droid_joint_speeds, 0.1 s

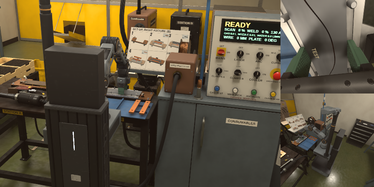R joints 0 56 73 0 50 91, 622 1 44, 0 0 -100, 100 -2 0, 72. Torso joints 413. Base. Camera -1409 -529 870, 91 18 -37, 21 -98 2

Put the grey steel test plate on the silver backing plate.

[0.00, 0.03, -0.03, 0.00, 0.01, 0.00, 0.08, 0.000, 0.000, 0.000, 0.00]
